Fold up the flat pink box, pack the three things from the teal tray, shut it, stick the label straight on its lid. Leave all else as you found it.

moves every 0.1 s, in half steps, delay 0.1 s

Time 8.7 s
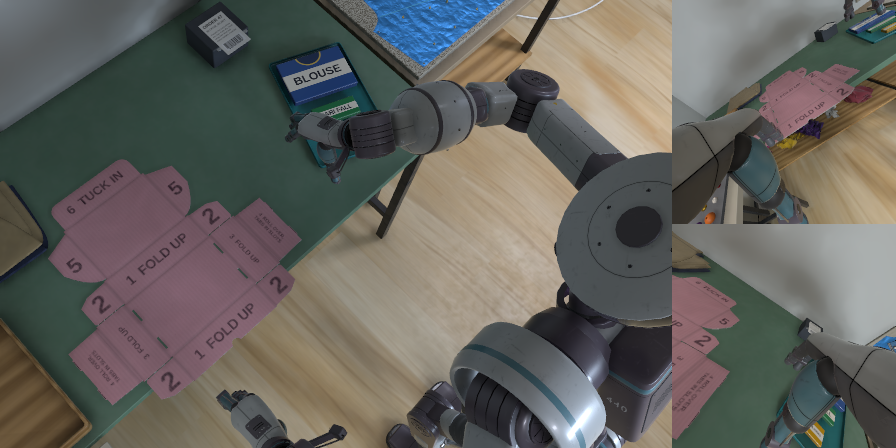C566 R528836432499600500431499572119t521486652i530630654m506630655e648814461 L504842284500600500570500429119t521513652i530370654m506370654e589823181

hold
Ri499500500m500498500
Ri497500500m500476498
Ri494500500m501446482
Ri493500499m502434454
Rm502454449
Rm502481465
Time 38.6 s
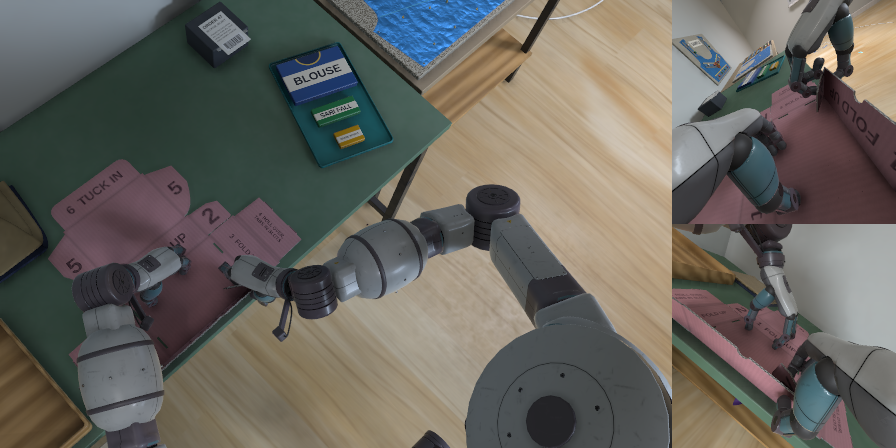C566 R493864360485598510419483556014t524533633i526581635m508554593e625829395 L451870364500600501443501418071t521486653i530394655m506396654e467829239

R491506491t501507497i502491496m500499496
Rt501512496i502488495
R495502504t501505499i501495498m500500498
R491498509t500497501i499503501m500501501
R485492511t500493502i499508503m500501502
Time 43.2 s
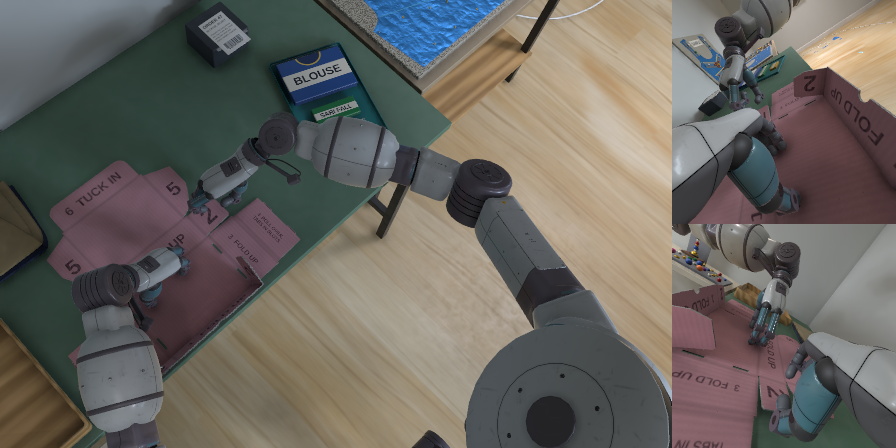C566 R473865411477596488415474455017t526533630i526587635m508554593e613813402 L450870363500600501444501417071t522487653i530395655m506396654e467829239

R487544491
R473512479
R476482480
R483460486
R481448487e492470512
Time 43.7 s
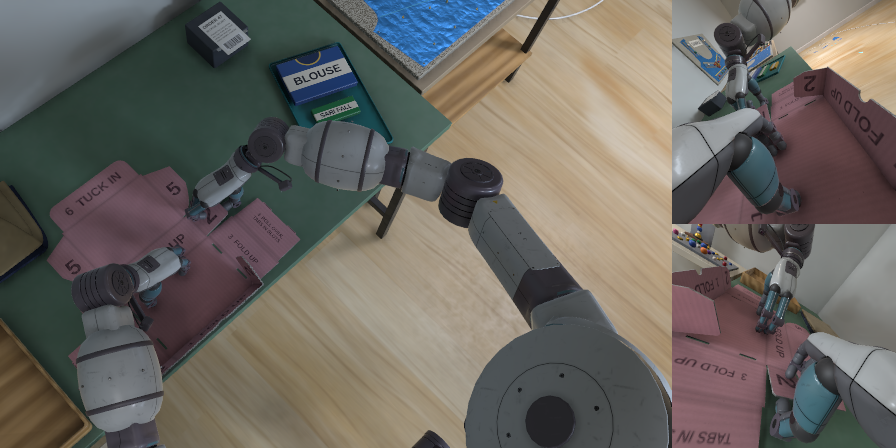C566 R472871409484598492413482454021t524529633i526587635m508554593e609812401 L450870363500600501444501417071t522487653i530395655m506396654e467829239

R474448481499500498500
R464454470
R458466462
R454480457
R451496456t501500499
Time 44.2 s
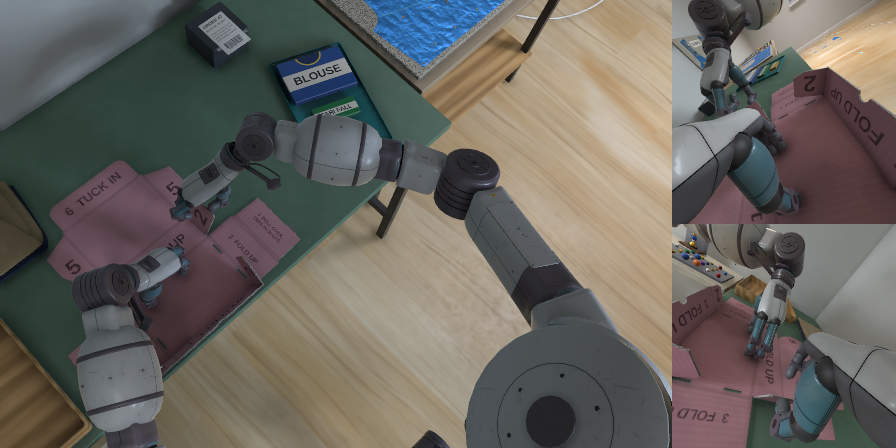C566 R465857402484598492413482454021t524529634i526587635m508554593e604806402 L450870363500600501444501417071t522488653i530395655m506397654e467829239

R450518459e459502484
R451538465e459508479
R455552470
R462560469
R472562478t500500501
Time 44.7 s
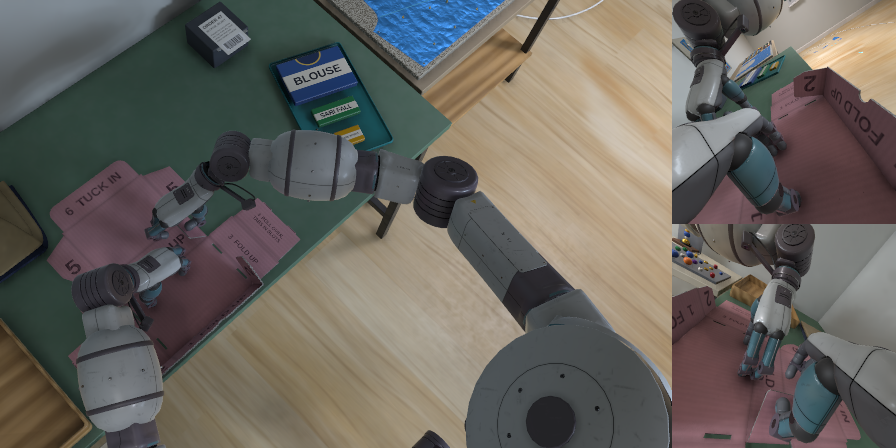C566 R452862391485598491413483454021t525529632i526587635m508554593e592807397 L450870363500600501444501417071t522488653i530395655m506397654e467829239

R481558487
R490538493
R496518500t499500501
R496518500t499500502
hold
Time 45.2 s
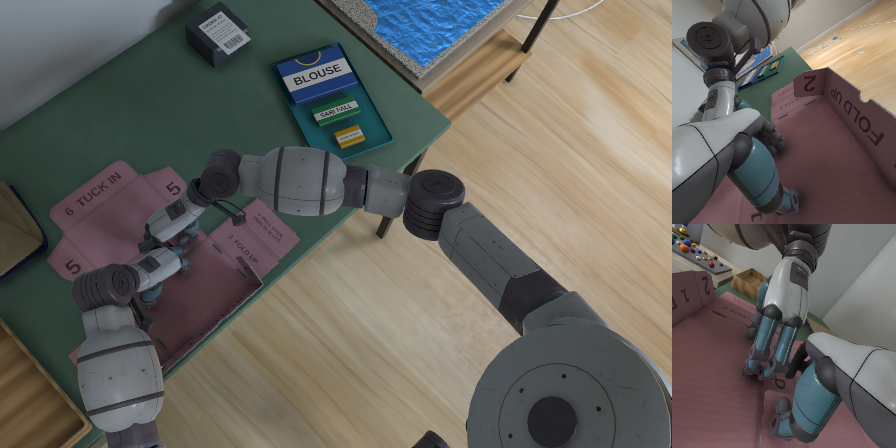C566 R449871387485599492413483454020t524530632i526587635m508554593e588812393 L451870363500600501444501417072t521488653i529395655m506397654e467829239

hold
Rt499499502
R495512503
R502486508t500499503
R509456516e522474523 L498528496
R521428530t500499501 L499498494
R533418538t500500499 L502466486
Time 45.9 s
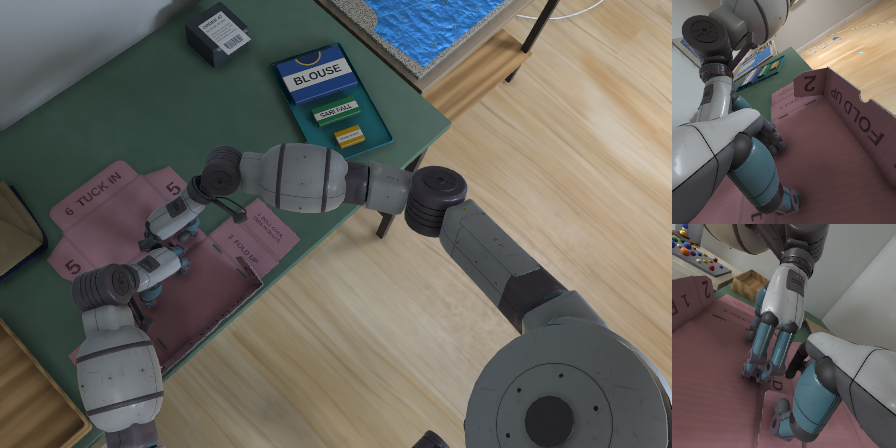C566 R450867389485599492413483454021t524529635i526587635m508554593e590809395 L450870363500600501444501417072t522487653i530395655m506396654e467829239

R549424539 L511460462t500501500
R565438536 L523478434t500501500
R583468532t500500499e579484532 L528506419
R592492528e591492531 L524516427
R597506528499500498500e595500524 L515530456
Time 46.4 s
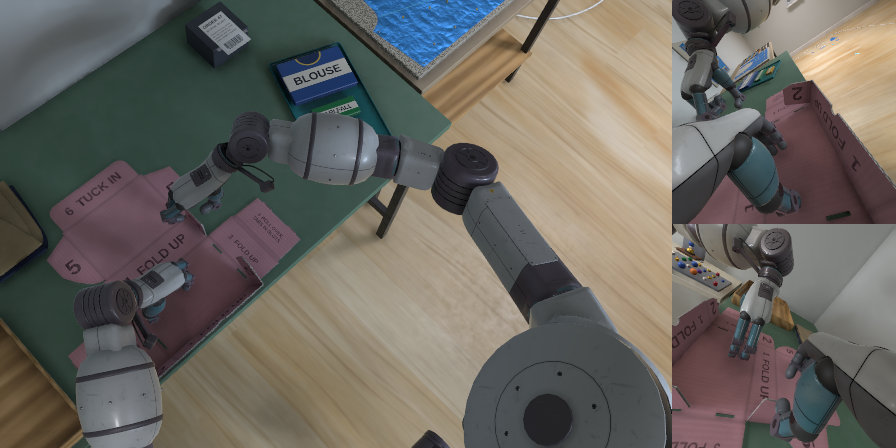C566 R465849398484598492413482454021t524529634i526587635m508554593e606802405 L454864351499600500443500418074t521489653i530395655m506395655e466829226

R599508529e594502518 L508540483
R598504530e594498514 L501540497
R598508525e592496508 L499540498
R592520517e586500504 L499540498
R578532510500500496500 Li499499500
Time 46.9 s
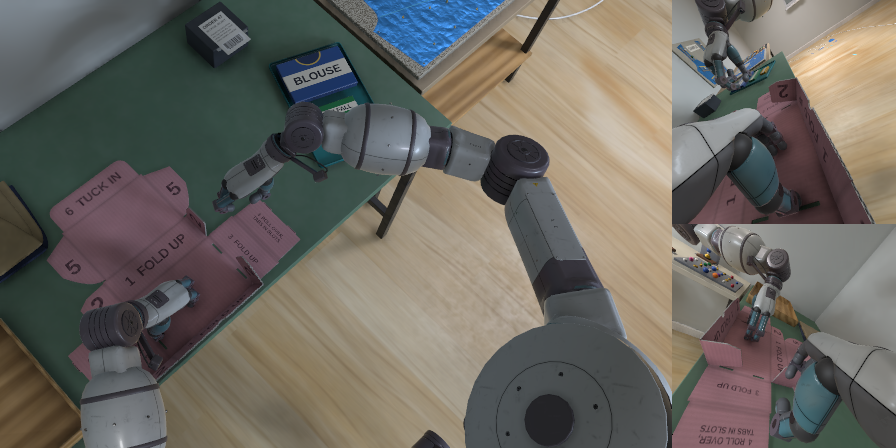C566 R492849406484598493413483455021t524529633i526587635m508554593e632801410 L457869345500600501443501418073t521489653i530396655m506396654e467832219

R564548499 L499540498m500498500
R550548494501500493500
R545552488501500493500 Li500498500
R542552487502500495500 Lm500497501
R538556487502500495500
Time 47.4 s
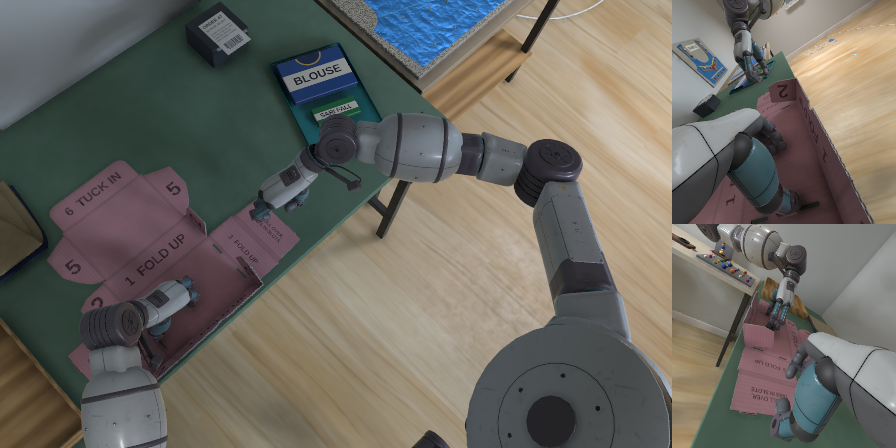C566 R510859405488599494412486455021t524529633i526587635m508554593e649803409 L457870345500600501443501418073t521489653i530395654m506395654e467832220

R531554490500500496500e524506495 Lt501500501
R514554491e509510496 Li500498501
R501550497 Lm500497501
R494534501 Lt502501500
Li499497500m500497501
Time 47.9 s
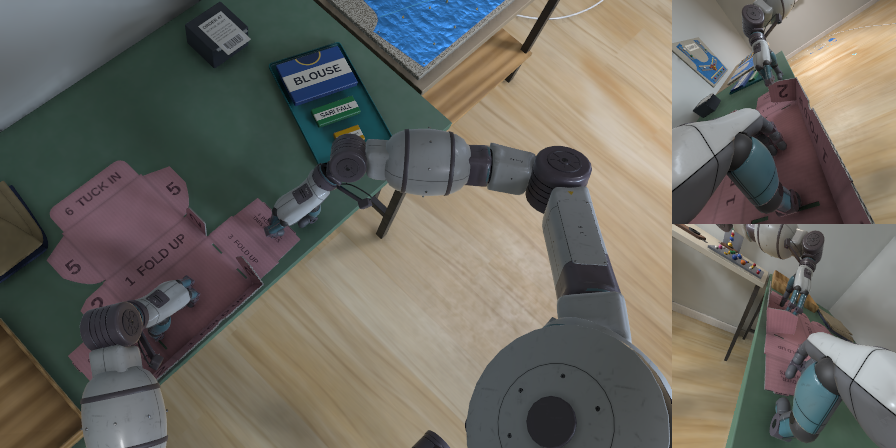C566 R518873402490599495412489454021t524529633i526587635m508554593e654806407 L457869345500600501443501418073t521489654i530395655m506395654e467832220

hold
hold
R487506495t500500501 Lm500496501
R479506488500498500500
R475504483
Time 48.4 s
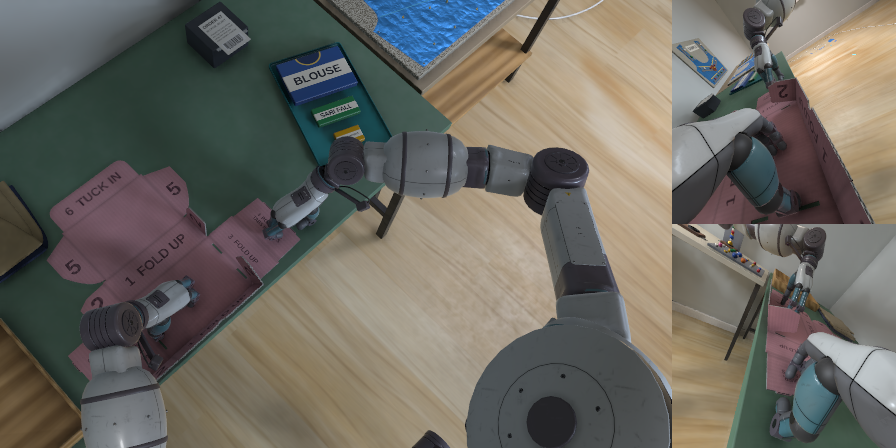C566 R516874401490599495412489454020t524529633i526587635m508554593e653806407 L457870345500600501443501418073t521489653i530395654m506395654e467832220

R475504485
R482504491 Lt502502500
R488504492 Li500496501
R489504494
R489502494t501503498 Lt502501501
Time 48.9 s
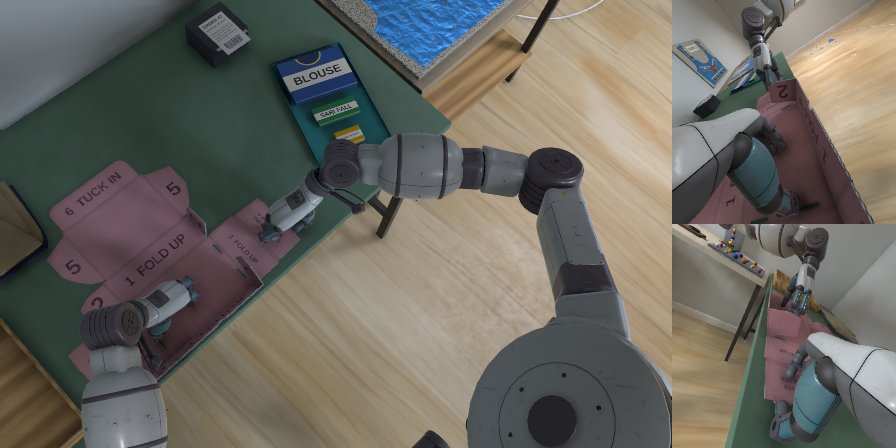C566 R514873399491599496412490454023t523527635i526587635m508554593e651807407 L457869345500600501443501418074t521490653i530396655m506395654e467832220

R489498496497500503500t501504498 Li500495500m500496501
R489494496494500507500t502505497 Li500495500m500496501
R489486496493500510500t502506497
R489480496491502515500t502507496 Lt502501500i500494500
R489476494492502517500t502508496
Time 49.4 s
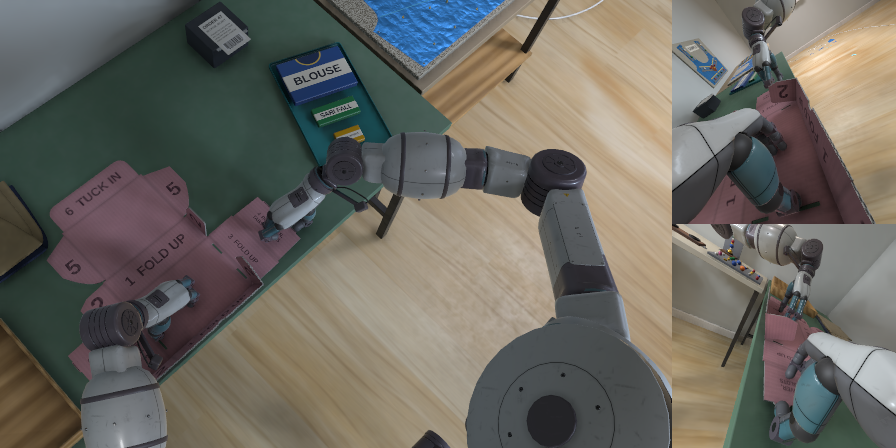C566 R514871399485599492413483453025t524525635i526587635m508554593e652808407 L457869345500600501443501418074t521489654i530396655m506394655e467832220

R487476491490500516500t502508496
R483476488490500516500t502508496e513506494
R480480485490502516500t502508497
R479478483491502518500t502508497 Li500493499
R480484485491500515500
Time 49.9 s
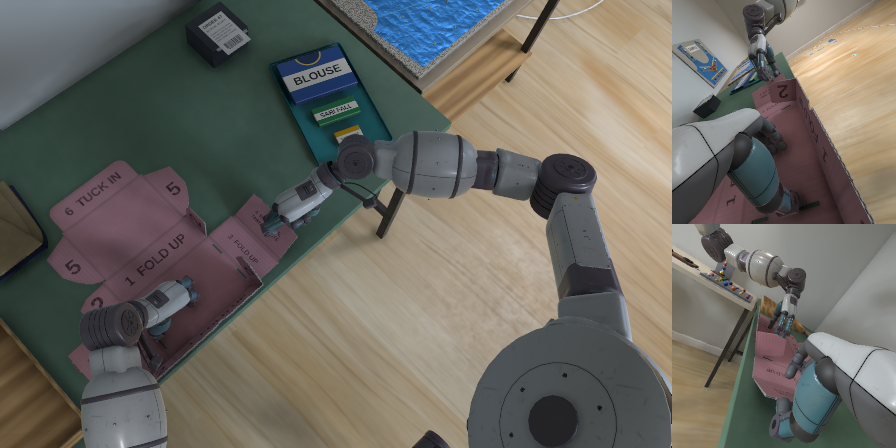C566 R512862397470594485417467456020t524530631i526587635m508554593e658809405 L457869345500600501443501418074t521489653i530396655m506394655e467832219

R495494503499500498500 Lm500497501
R509504520509500482500t501503501 Lt503502500
R517526527511502477500t500498503 Li499500501
R515552524510502480500t499495504e488486508 Li499501501
R507564515509500485500t499495503e484500503 Lt502502501i499502501
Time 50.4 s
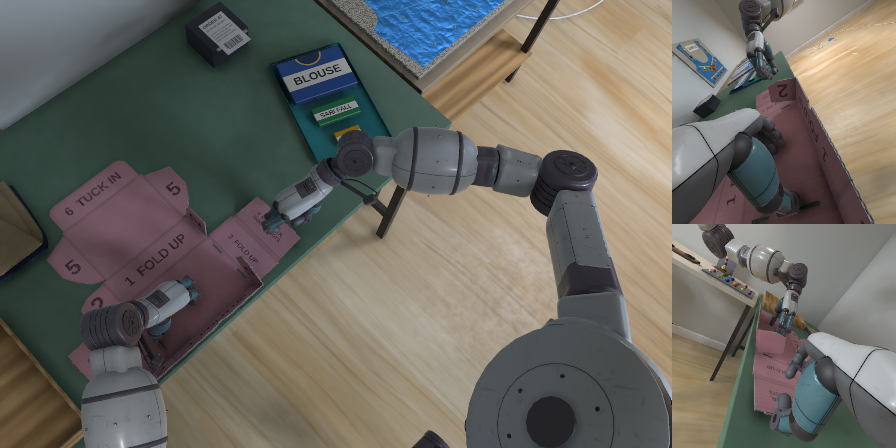C566 R515864399478597489414475455016t525534631i526587635m508554593e658807406 L456870345499600501443501418077t521489653i530390654m506394654e467831219

R498558505506500489500e482508499 Li500503500m499498502
R484536490e480508500 L498540496i500504500
R473510479
R474482481 Li500504500
R479460483t500501499 Li500504500m499495502
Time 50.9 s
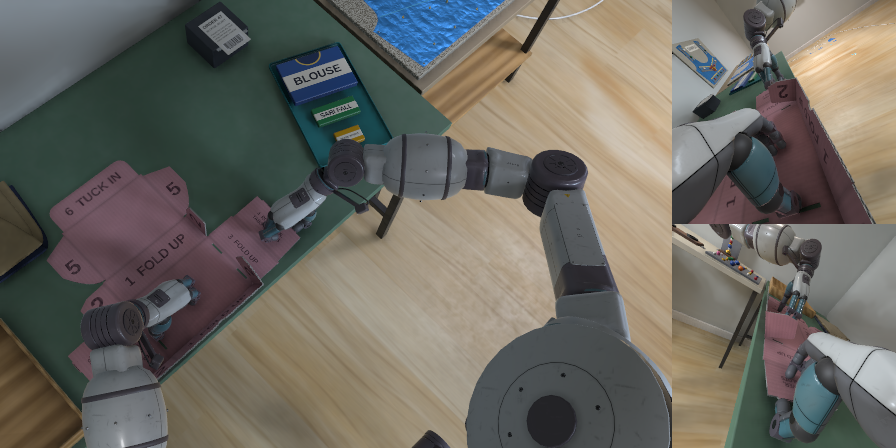C566 R514872399485598492413483454022t524528634i526587635m508554593e653808406 L457869346500600501443501418077t521491654i530392655m506396654e467832220

R475450479 Lt503499500i500504500
R472448478 Li500505500
R464456470 Lt503499500
R460466466499498498500i500499501e466488507 Li500505500
R458484462499490498500i500496501e456494505 Lm499495501
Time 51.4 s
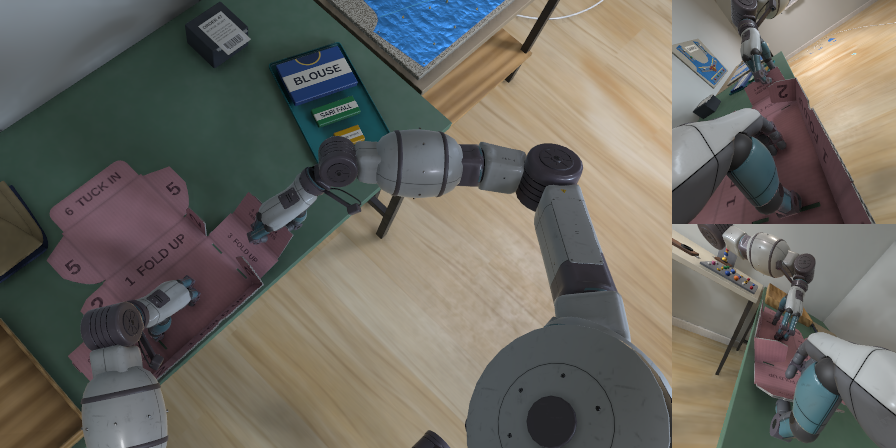C566 R507859391484598492413482454021t524529633i526587635m508554593e649805408 L457870346499600501443501418076t521490653i530393654m506395654e467832220

R462500465501482497500i500495500
R478510481504476494500i500495500
R496510502507472490500i500495500 Li500505501m499495502
R507510510507470490500i500495500 Lt503499501
R508512512507472490500i501495500
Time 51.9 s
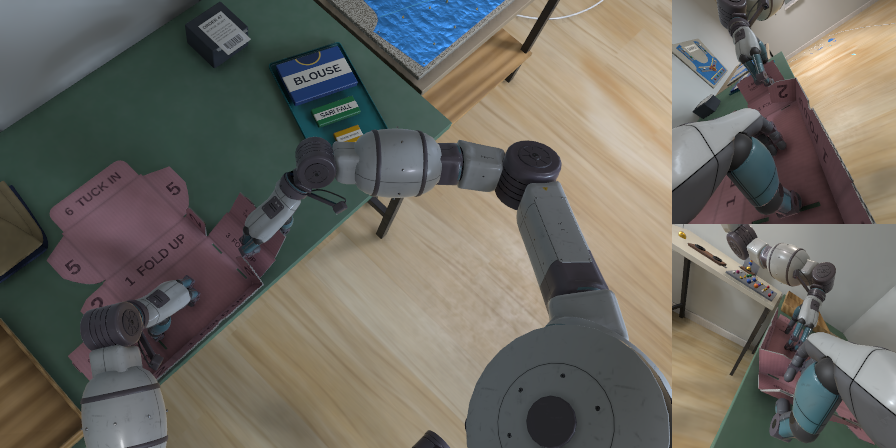C566 R503858386491599493423488437017t524529633i526580636m508554593e637804409 L457869345500600501443501418075t521490653i530394655m506395654e467832220

R504510509504482494500i501495500
Ri501495500 Li501505500m499494501
R495502504501498497500i500495500 Lt503499500
R495502504i500495500
Ri500495500
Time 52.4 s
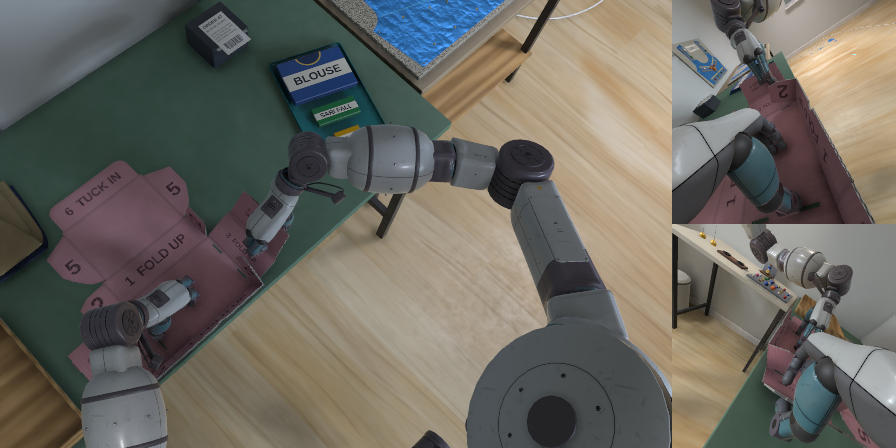C566 R504859387495600495431493428014t524529633i527572636m508554593e633804409 L457869346500600501443501418075t521490653i530394655m506395655e467832220

Ri501495500 Lt502498500
R496504502t500502500i500499499
Rt500508498i501495496m500500498 Li500506499
Rt501514496i502490493m500499496
Rt502517494i503487492
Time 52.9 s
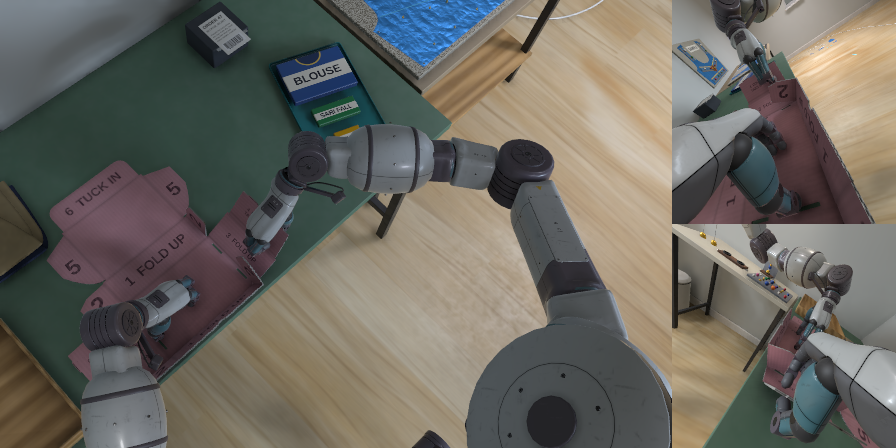C566 R504859387495600495431493428006t524533633i528565633m508554591e633804409 L457870345500600501443501418075t521490653i530396654m506394654e467832219

Rm500500496
Rt501514495i502487495m500500496 Li500503501
Rt501514495i502486494m500500496 Li500502501m499495502
Rt501516494i503484491m500500496
Rt502518493m500500496 Lt503498501i501501501
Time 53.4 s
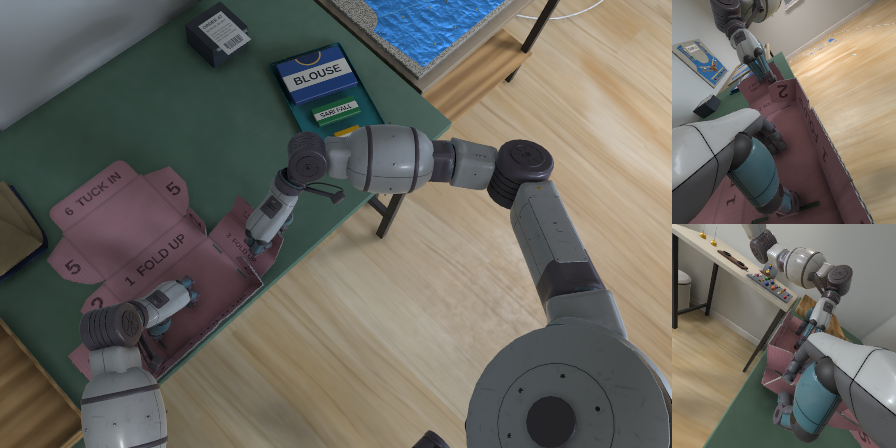C566 R504859387495600495431493428000t524540632i529561634m509553585e633804409 L457869345500600501443501418074t521489653i530397655m506394654e467832219

Rm500500496
Ri503484489m500501497
Li501500500
R491494500503502497500m500501498 Lm499496501
R482466491507502492500 Li500499500
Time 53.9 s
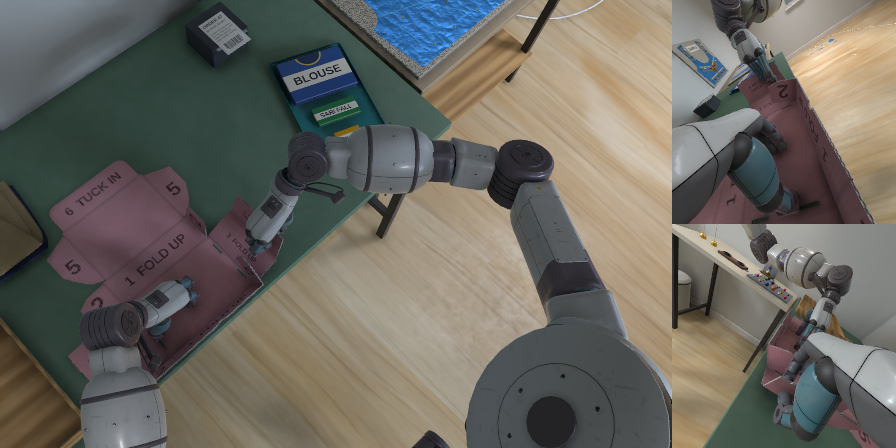C566 R504859387495600495431493428000t524541633i529561634m508555581e633804409 L456869345500600501443501418073t521489653i530397655m506393655e467832219

R469444477512500488500e453454513
R457442465513500485500i504483486m500500498 Lt502499500i500498500m499497501
R451450456514500487500
R445462453514500487500 Lt502500500i500498500
R443474449512500488500
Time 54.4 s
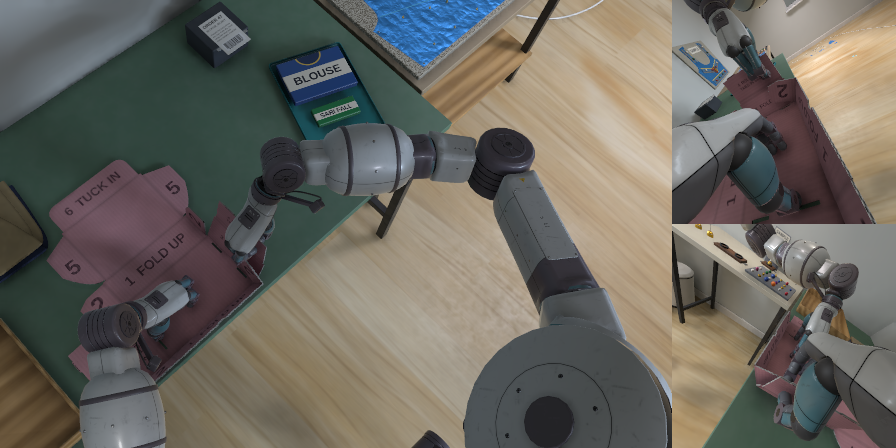C566 R495848378505600506431508428000t524541634i528560635m508556579e620796410 L456869345501600502443503418074t522489653i530396654m506393654e467832219

R443478449511500490500e421476486 Li500497500m499498502
R452486458508500494500t502519489i503486488e437480487
R471488476i503488491e466488494 Li500496501
R496494500t501514493i501494495m500500499e501496502 Lt501499500
R520488524494502505500t500503499i500499500e538500511 Li500495501
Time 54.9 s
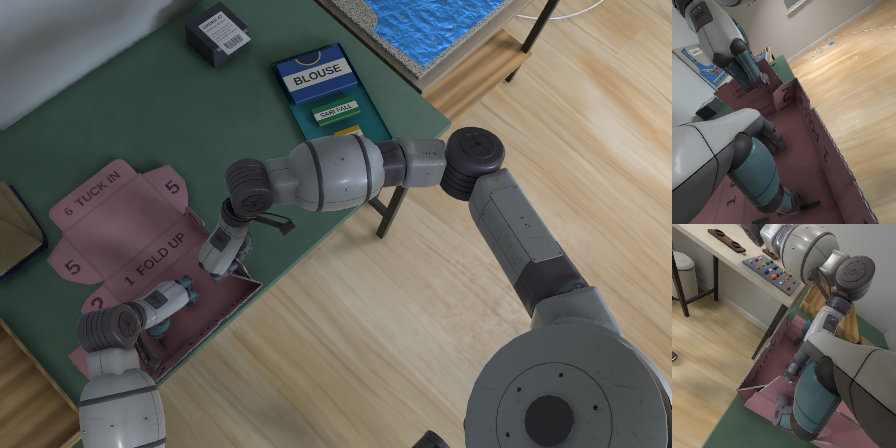C566 R486847369512598513432518429000t524537636i529556632m508557580e604792407 L456869346501600503443504418074t522490653i530397654m506394654e467832219

R537486542489502510500t500500499i500501501m500500499e565504516 L501530497
R543496551486500513500t500500499i500501500e580512516 L497494499t501500500i500495500
R545504550486502513500t500499500i500501500 L483460501497496499500i500501499m500499501
R544496543489510510500t500499500i500502500m500500501 L457440507504492498500t499501500m500501500
R539476533493518508500t500496500i499504501 L436442510509490496500i500502500m501503499
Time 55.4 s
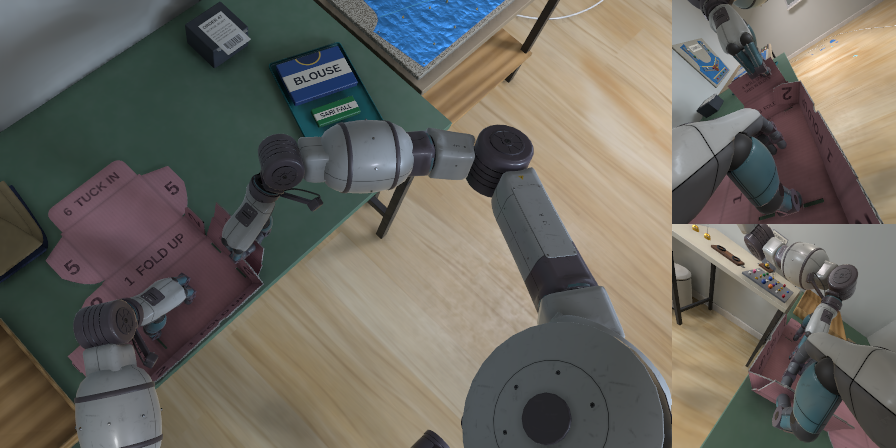C566 R496845380502600503429504429001t524536636i529558633m508557579e620795410 L454864346501600501444502417076t523489653i530393655m505392656e466830219

R529456515495528504500t500495498i498513501m500499506 L425454510510488493500
R518440505498536501500t500495498i497518501m500500507 L420460513510486493500
R514434502499538498500t500495498i498518501e536458512 L418464514511486495500
R512444503499530498500t500493500i498514501m500498505 L433470511509490496500m500500499
R508470503500516500500t500494500i499510501m500498505 L465482505
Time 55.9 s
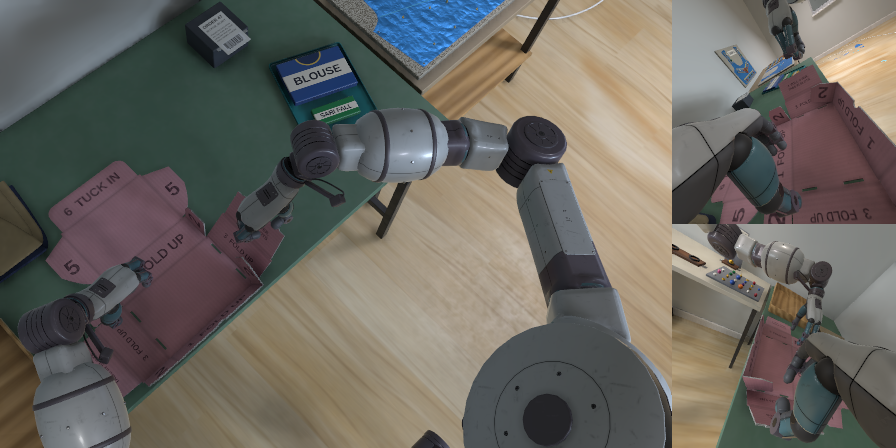C566 R502830383500600500412500453018t524529634i526579635m508556587e634789413 L433851349506599511455513412075t522489653i530394655m506394655e463825224

Rt500497499i499506500m500499505 L492500502500498500500
R500504500t500501499
Rm500500502
Rt500503500
hold
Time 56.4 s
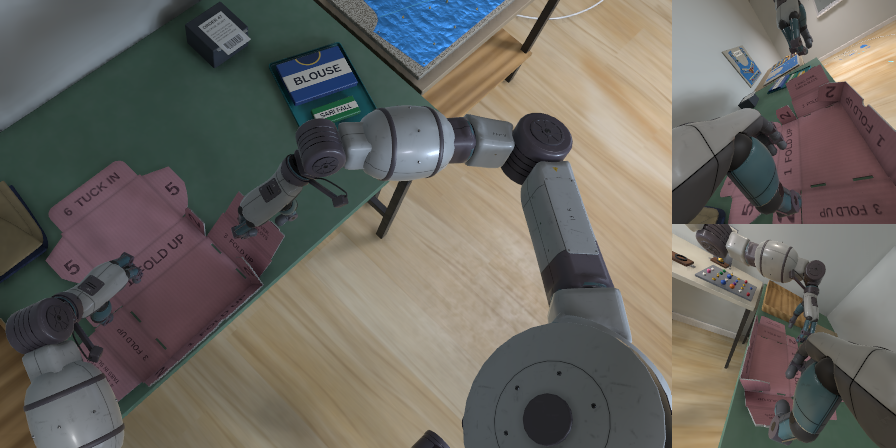C566 R503828383500600500410500457024t524526633i525587635m508554593e636787414 L430850350507599512456514411075t522489653i530394655m506394654e462824225

R504500498t500502500 L501502497
R503500497
Rt500501500
hold
hold
Le495492494
